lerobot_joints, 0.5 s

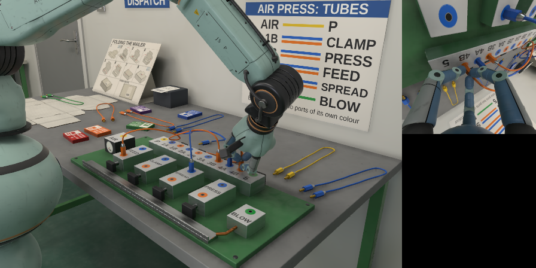R joints 67 55 81 43 68 -140, 309 -438 66, 40 44 -80, 56 58 60, 8, tips 0 -15 147, 8 5 142, -9 6 142. Torso joints 292. Base. Camera -382 -778 406, 78 52 -34, 55 -83 0
{"j1.pos": 67.0, "j2.pos": 54.7, "j3.pos": 80.6, "j4.pos": 42.7, "j5.pos": 67.7, "j6.pos": -140.1, "grip.pos": 6, "thumb_x.pos": 0.0, "thumb_y.pos": -15.3, "thumb_z.pos": 146.8, "index_x.pos": 8.2, "index_y.pos": 5.4, "index_z.pos": 142.3, "middle_x.pos": -9.1, "middle_y.pos": 6.2, "middle_z.pos": 141.9, "t1.pos": 292.4, "forward.pos": 0.0, "left.pos": 0.0, "turn_left.pos": 0.0}

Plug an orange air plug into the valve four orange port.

{"j1.pos": 66.9, "j2.pos": 54.8, "j3.pos": 80.3, "j4.pos": 42.2, "j5.pos": 68.0, "j6.pos": -139.5, "grip.pos": 13, "thumb_x.pos": 0.0, "thumb_y.pos": -21.3, "thumb_z.pos": 146.8, "index_x.pos": 18.5, "index_y.pos": 10.5, "index_z.pos": 146.6, "middle_x.pos": -18.2, "middle_y.pos": 10.3, "middle_z.pos": 147.1, "t1.pos": 291.9, "forward.pos": -0.2, "left.pos": 0.0, "turn_left.pos": 0.0}
